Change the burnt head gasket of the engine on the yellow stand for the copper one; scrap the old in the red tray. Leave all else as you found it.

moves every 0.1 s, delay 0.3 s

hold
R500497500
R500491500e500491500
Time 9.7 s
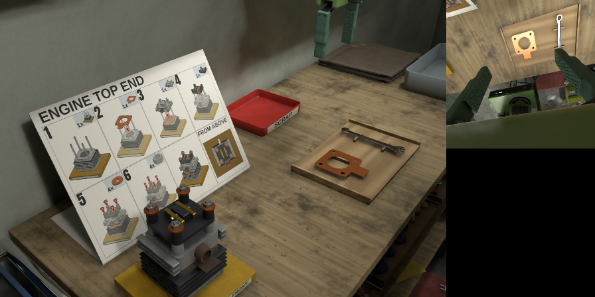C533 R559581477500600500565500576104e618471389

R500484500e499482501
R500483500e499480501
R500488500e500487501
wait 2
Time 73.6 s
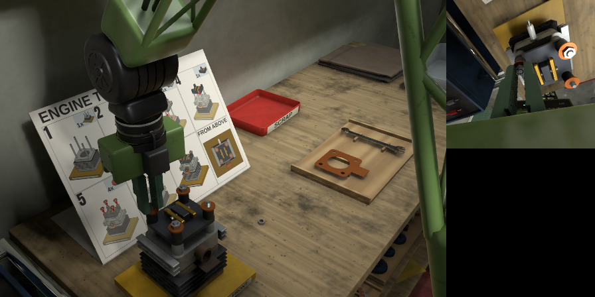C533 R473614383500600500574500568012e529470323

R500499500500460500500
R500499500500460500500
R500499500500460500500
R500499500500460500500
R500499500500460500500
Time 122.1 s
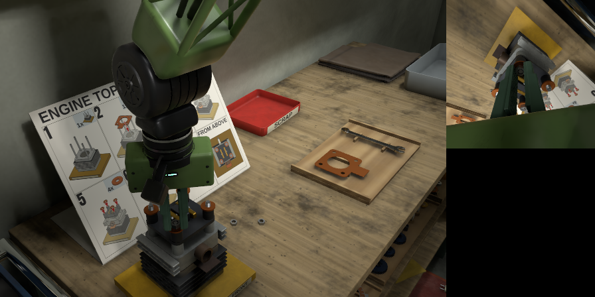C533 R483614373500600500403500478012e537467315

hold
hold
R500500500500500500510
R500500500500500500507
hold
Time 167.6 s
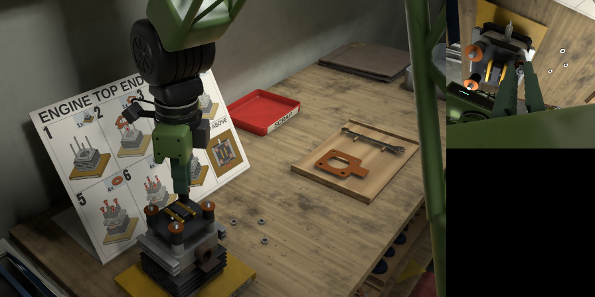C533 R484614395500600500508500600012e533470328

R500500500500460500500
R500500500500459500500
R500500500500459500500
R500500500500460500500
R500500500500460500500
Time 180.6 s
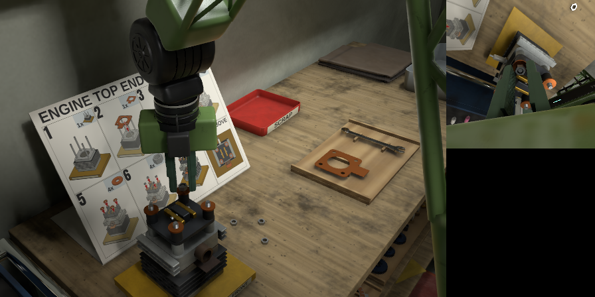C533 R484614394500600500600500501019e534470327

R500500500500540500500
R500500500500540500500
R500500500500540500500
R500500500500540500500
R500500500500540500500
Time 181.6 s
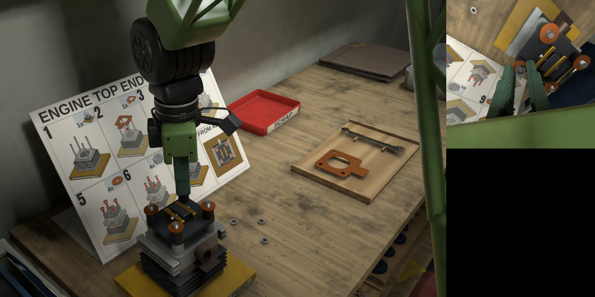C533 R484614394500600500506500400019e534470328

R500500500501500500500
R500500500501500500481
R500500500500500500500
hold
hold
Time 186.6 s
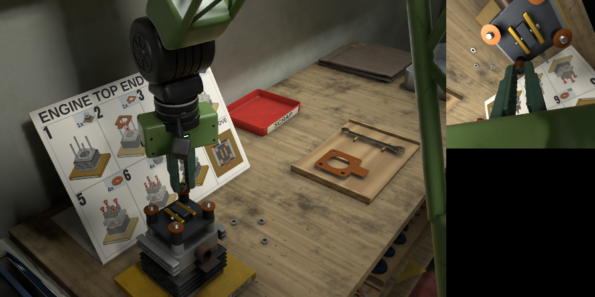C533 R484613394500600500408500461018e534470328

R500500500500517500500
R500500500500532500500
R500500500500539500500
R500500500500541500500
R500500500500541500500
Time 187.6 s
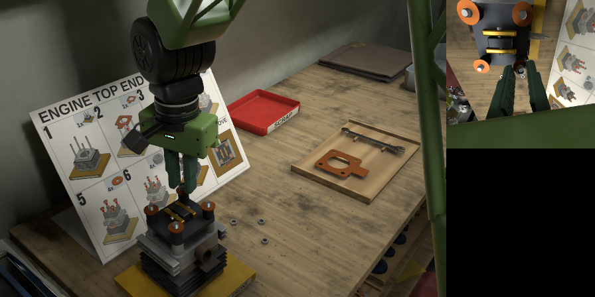C533 R484613394500600500415500552019e534470327

R500500500500540500500
R500500500500540500500
R500500500500540500500
R500500501500541500500
R500500501500541500500
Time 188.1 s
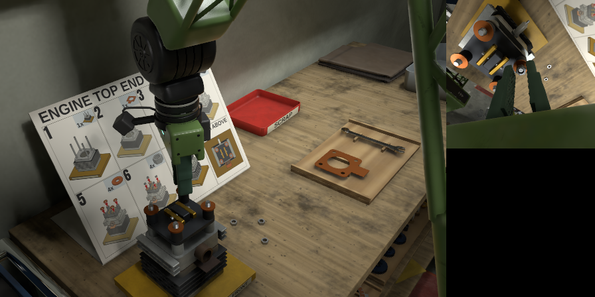C533 R484613394500600500475500597019e534470327

R500500500500540500500
R500500499500540500500
R500500500500540500500
R500500500500540500500
R500500500500540500500
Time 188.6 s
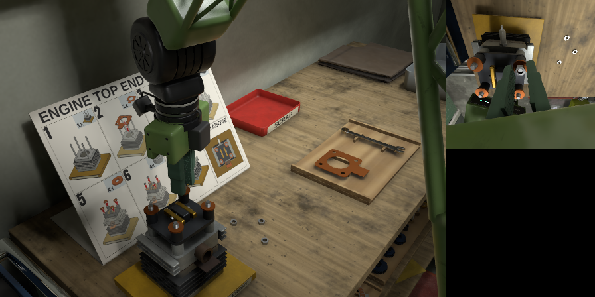C533 R484613395500600500549500587019e534470327

R500500500500540500500
R500500500500540500500
R500500500500541500500
R500500500500541500500
R500500500500540500500
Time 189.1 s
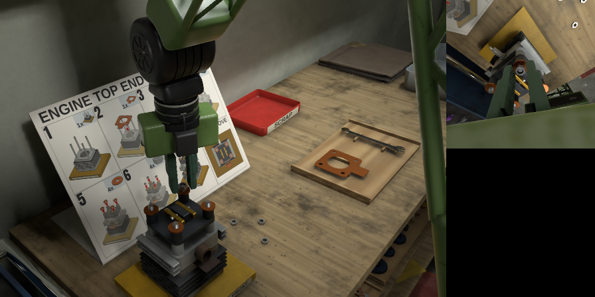C533 R484613395500600500596500529019e534470327

R500500500500540500500
R500500500500540500500
R500500500500540500500
R500500500500540501500
R500500500500540501500
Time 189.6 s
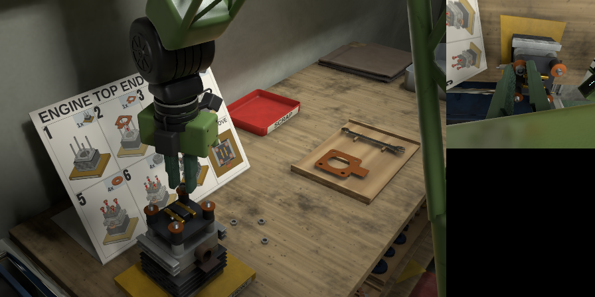C533 R484613395500600500589500454019e534470327

R500500500500540500500
R500500500500540500500
R500500500500539500500
R500500500500536500500
R500500500500525500500
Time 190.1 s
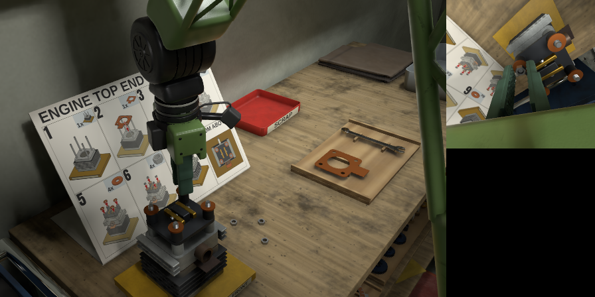C533 R484613395500600500532500405019e534470327

R500500500500511500500
hold
R500500500500500500481
hold
hold
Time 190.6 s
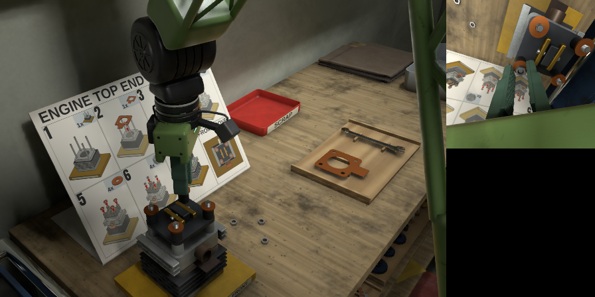C533 R484613395500600500487500401019e534470327

hold
hold
R500500500500489500500
R500500500500472500500
R500500500500463500500
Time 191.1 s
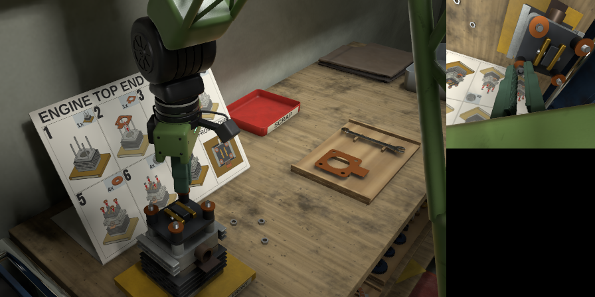C533 R484613395500600500487500401012e534470327

R500500500500460500500
R500500500500460500500
R500500500500460500500
R500500500500460500500
R500500500500460500500
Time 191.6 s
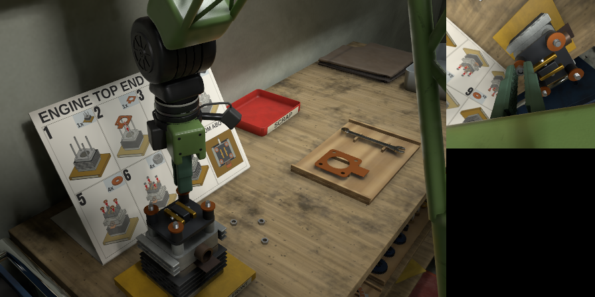C533 R484613395500600500544500410012e534470327

R500500500500459500500
R500500500500459500500
R500500499500460500500
R500500499500460500500
R500500499500460500500
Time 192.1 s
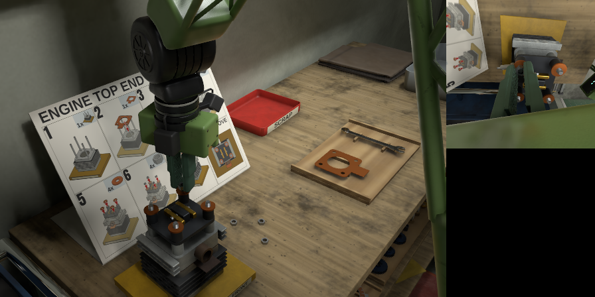C533 R484613395500600500591500458012e534470327

R500500500500460500500
R500500500500460500500
R501500500500460500500
R501500500500459500500
R501500500500459500500
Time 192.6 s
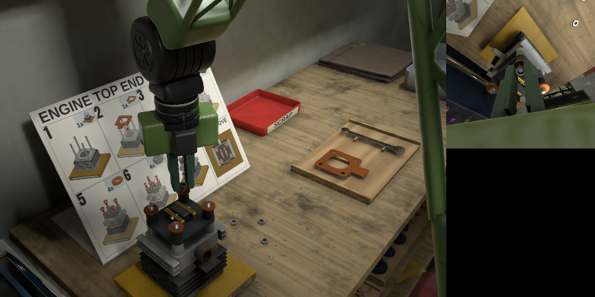C533 R484613395500600500592500540012e534470327

R501500500500460500500
R501500500500460500500
R501500500500460500500
R501500500501460500500
R501500500501460500500
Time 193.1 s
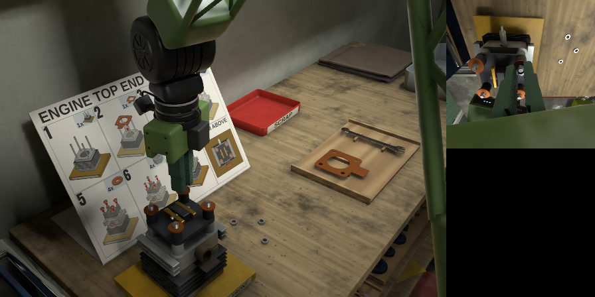C533 R484613395500600500538501593012e534470328

R501500500500460499500
R501500500500459499500
R501500500500459500500
R501499500500460500500
R501499501500460500500
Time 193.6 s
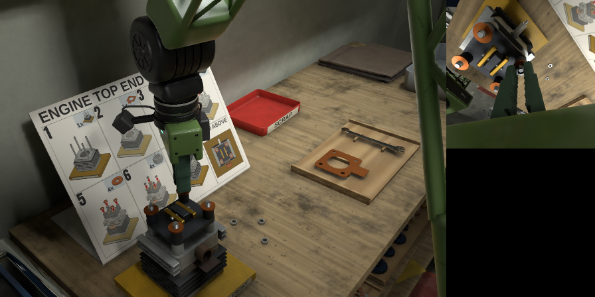C533 R484613394500600500463500593012e534470327

R501499501500460500500
R501499501501460500500
R500499501501459500500
R500499501500459500500
R500500501500468500500
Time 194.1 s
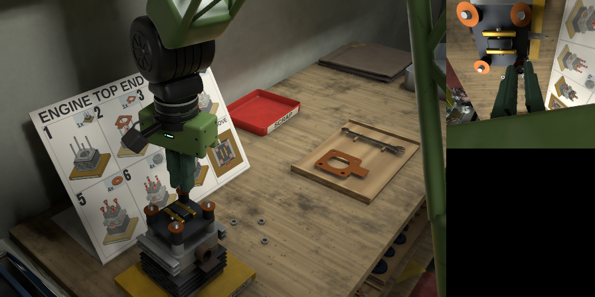C533 R484613394500600500409500541012e534470327

R500500500500484500500
hold
hold
R500494501500501500500
R500488502500504500500
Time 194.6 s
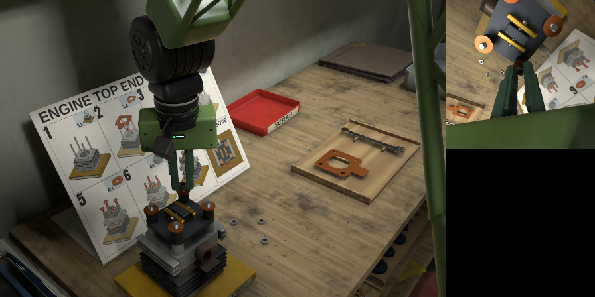C533 R484613394500600500401500489012e534470327

R502487508500513500500
R503491515500522500500
R506499524500530500500
R509507528501536500500
R512514529501538500500
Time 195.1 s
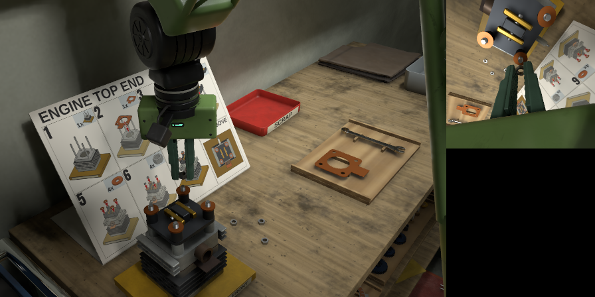C533 R484609397500600500400500503012e535469326

R515519525500539500500
R517522521500539500500
R519524517500539500500
R520526512500539499500
R520527509500539499500
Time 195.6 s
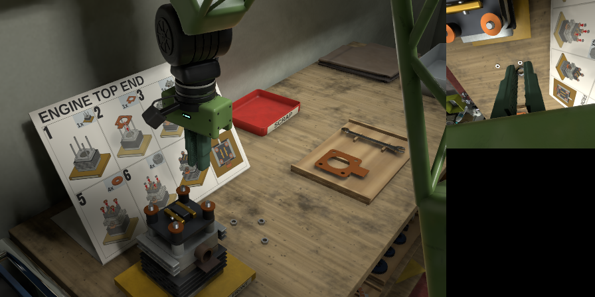C533 R491615411500600500425500566012e534473337

R519528506501539500500
R521528503501539500500
R520529501500539500500
R518530499500539500500
R516531497500539500500
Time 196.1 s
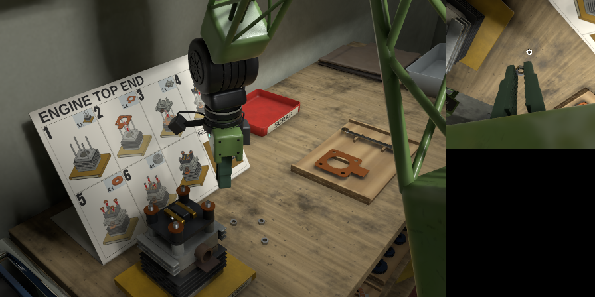C533 R502630416500600500490500599012e534477349

R514531497500539500500
R512530497500537500500
R509528497500533500500
R505522498500525499500
R502516500500516500500
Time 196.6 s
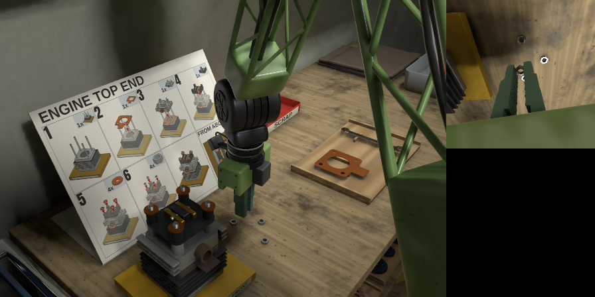C533 R511646416500600500560500580012e534483360

R500512499500508500500
R500510500
hold
R500501500500500500510
R500501500500500500507
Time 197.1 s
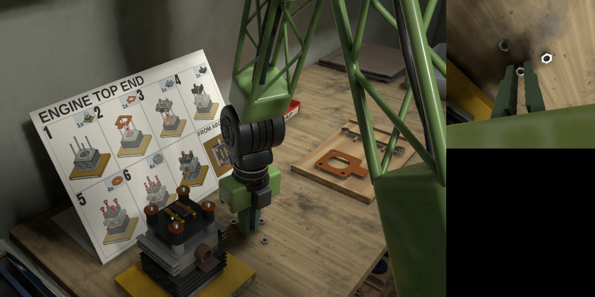C533 R512657415500600500583500556012e531488369

hold
hold
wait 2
R500492500
R500484500500500500540
R500475499500499500540
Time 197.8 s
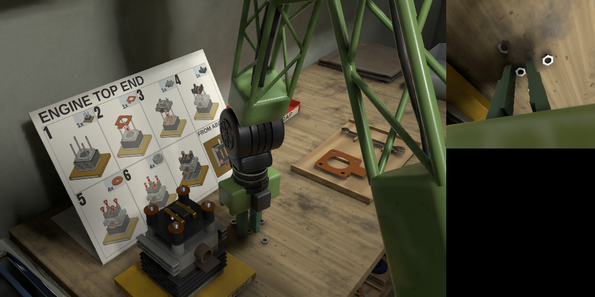C533 R512657415500600500583500556019e531489370

R500468499500498500540
R499459499500498500540
R498453498500497500540
R496452496500496500533
R495451494500496500500
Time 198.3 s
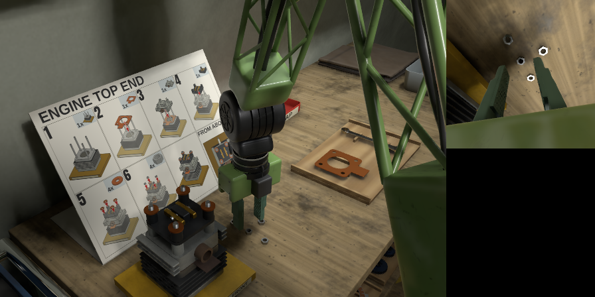C533 R512647415500600500582500557046e534483362

R492452492499496500500
R489453489499496500500
R485456484500496500500
R482459480500496500500
R477467475500496500500
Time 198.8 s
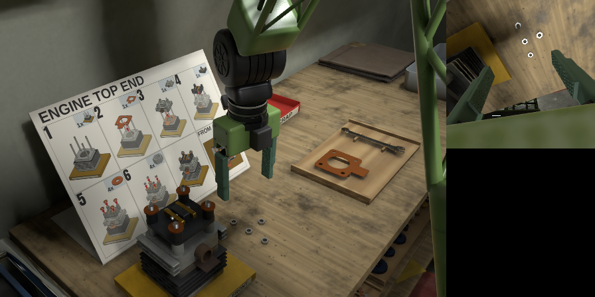C533 R510621412500600500578500562093e542473340

R472476470500496500500
R468488466499497500500
R467499465499497500500
R470509469499496500500
R476514474500497501500
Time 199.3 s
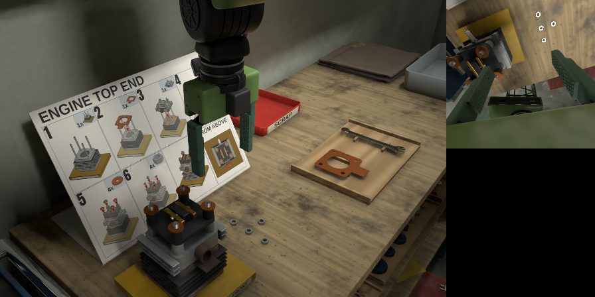C533 R499601400500600501573499568093e545467321

R484515483500498501500
R491512490
R496507496
hold
hold
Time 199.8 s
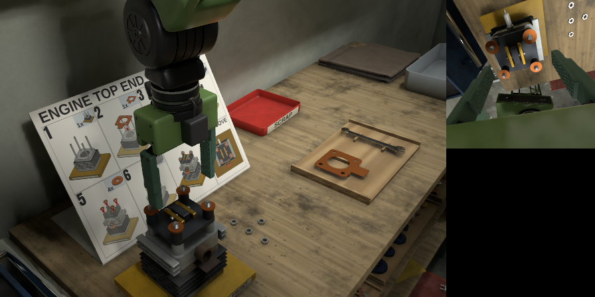C533 R485604385500600501570499572093e540466316

hold
R500507500
R500515500
R499522501
R500523500
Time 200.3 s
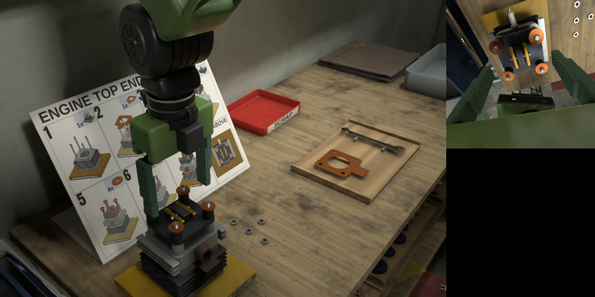C533 R484606384500600500569500572093e539467316

R500520500
R500513500
R500506500
hold
hold
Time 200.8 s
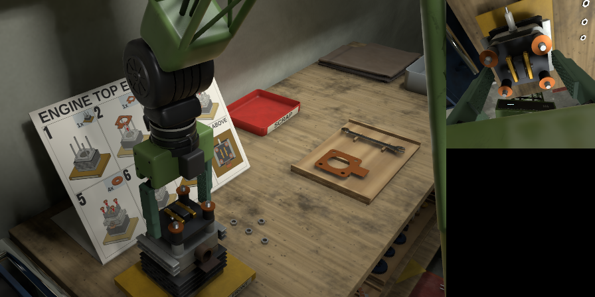C533 R484617384500600500569500572093e534469323

R500500500500500500460
R500500500500500500460
R500500500500500500460
R500500500500500500460
R500500500500500500490
R500500500500500500490
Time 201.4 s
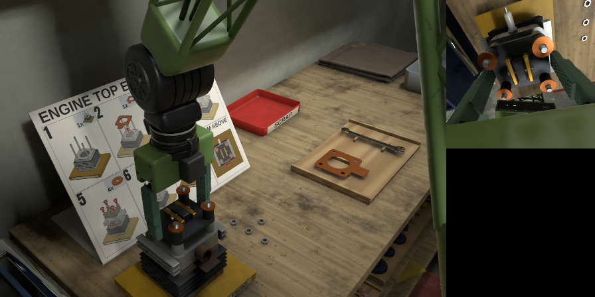C533 R484618384500600500569500572086e533469324

R500500500500500500490
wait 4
R500495500
R500489500
R500484500
R500481500
R500480500
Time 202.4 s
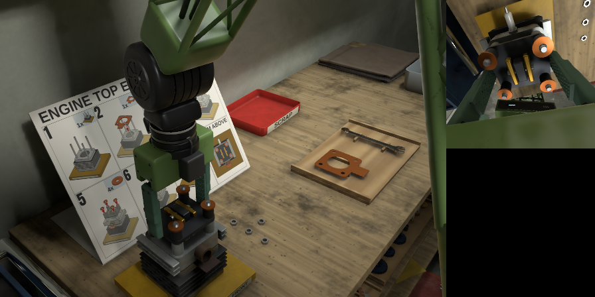C533 R484617384500600500569500572085e534469323

R501481500
R503482501
R507482502
R517483505500499500500
R526487508
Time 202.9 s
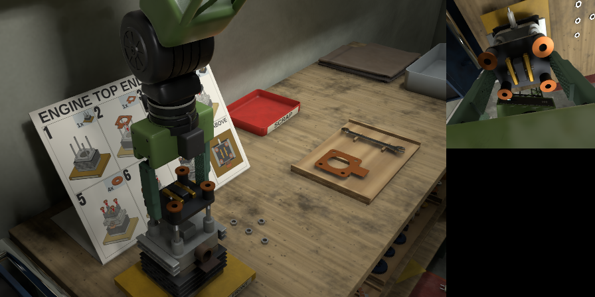C533 R484607384500600500569500572085e538467318

R533491511
R537496512
R539501512
R539505512
R538509512
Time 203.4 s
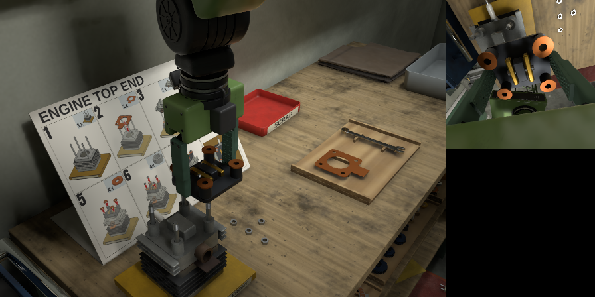C533 R496601388499600500569500573085e546465313

R537513512
R533515510
R529516509
R524517508
R521517507
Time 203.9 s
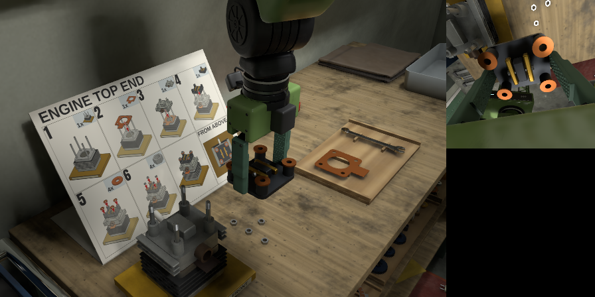C533 R517606394499600500569501573085e552465315

R518516505
R516516505
R514517504
R512517504
R511516503500499500500
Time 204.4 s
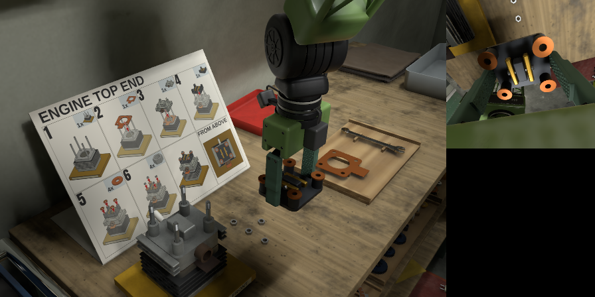C533 R529615398500600500569500573085e553466323

R510516503
R509516503
R508516502
R507516502
R506515502
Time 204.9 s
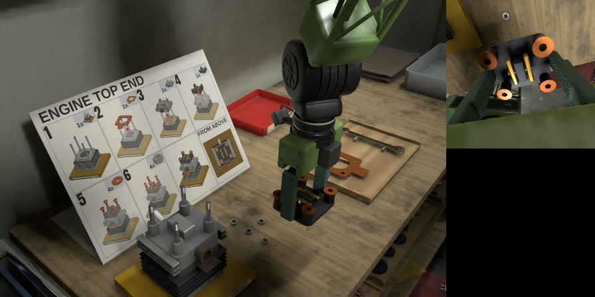C533 R535625400499600500568500573085e553469332

R506516502
R505517501
R504516501
R504516501
R503516501
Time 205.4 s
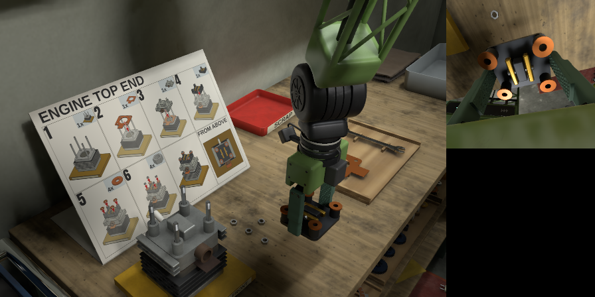C533 R539634401500600500568500573085e553472342

R503516500
R502516500
R501516501
R501516500
R501515500
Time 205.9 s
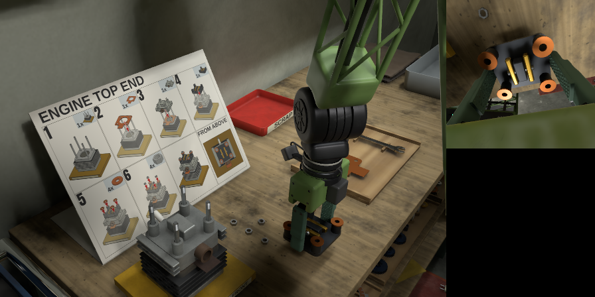C533 R541644402500600500568500573085e552476352

R501511500
R500508500
R500506500
R500505500
hold
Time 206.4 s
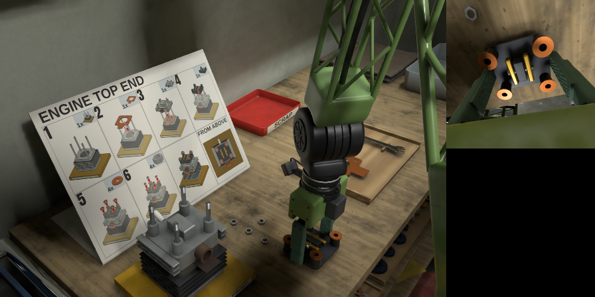C533 R541652402500600500568500573085e550481361

R500501500500500500510
R500501500500500500507
hold
hold
hold
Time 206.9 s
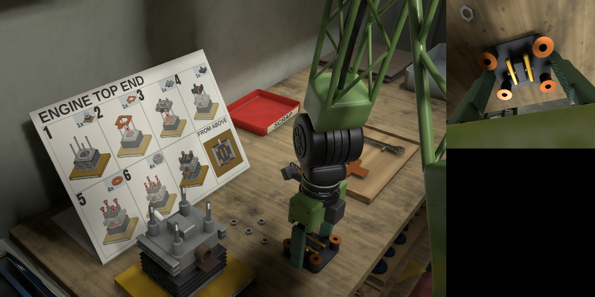C533 R541654402500600500568500573089e550482364

hold
R500492500
R499483500
R500474499
R499468498500500500460
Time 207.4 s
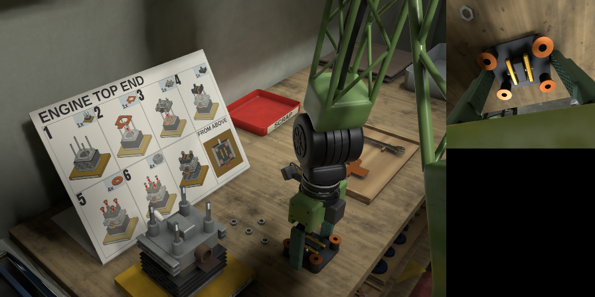C533 R541654402500600500568500573093e550482364

R495461490500500500460
R490458483500500500460
R484459476500500500460
R478462473499500500471
R472465472
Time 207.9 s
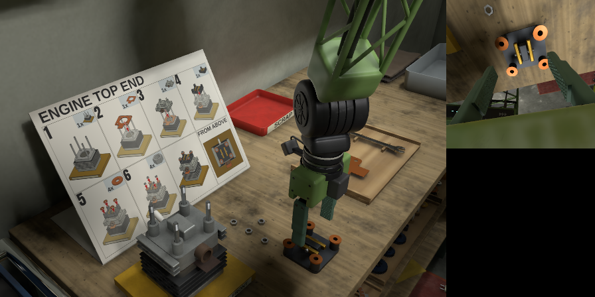C533 R540637399500600500568500573074e552474347

R467468474
R462472477500501500500
R458475482
R454478487
R451481492
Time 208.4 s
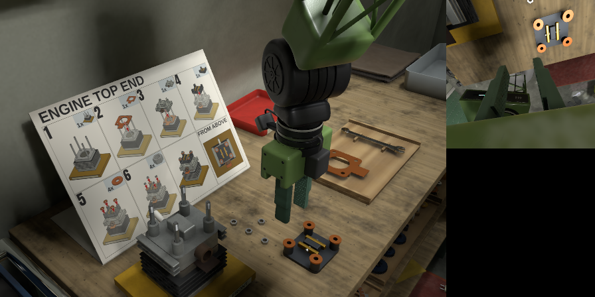C533 R527619386500600500568500573038e553465318

R448486498
R448490503
R452497508
R459503510
R472509509
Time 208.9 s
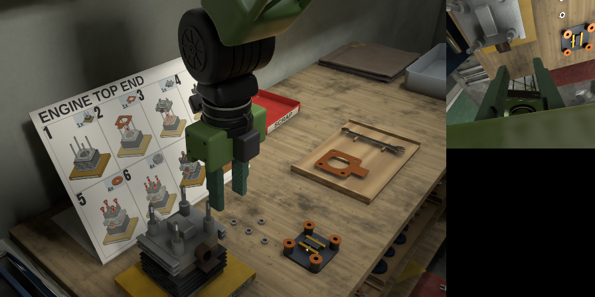C533 R499606380501600501569499573038e549464310

R485510506
R494507503
hold
hold
hold
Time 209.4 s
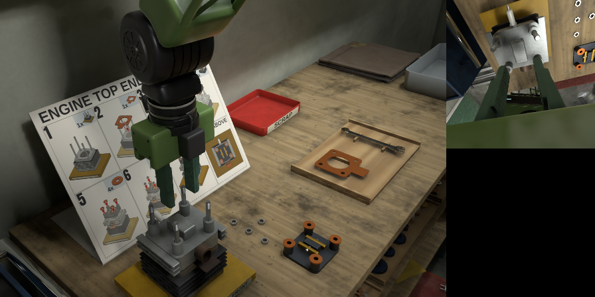C533 R484609383501600500569500573038e538467318

R499506500
R500513500
R500522500
R500526500
R499526500
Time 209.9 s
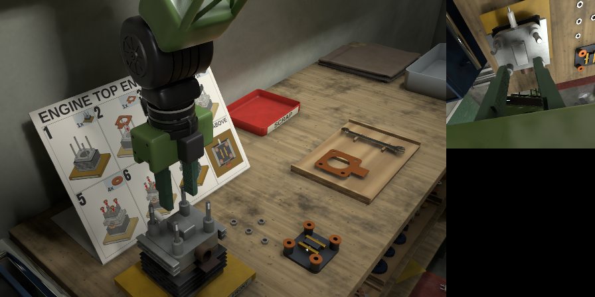C533 R484611384500600500569500573038e537467319

R500522500
R501516500
R500511500
hold
hold
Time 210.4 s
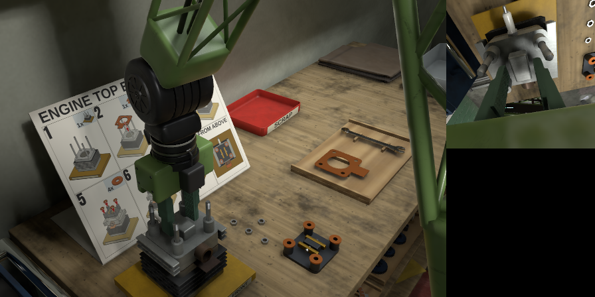C533 R484623384500600500569500573038e531471326

hold
R500500500500501500462
hold
hold
hold
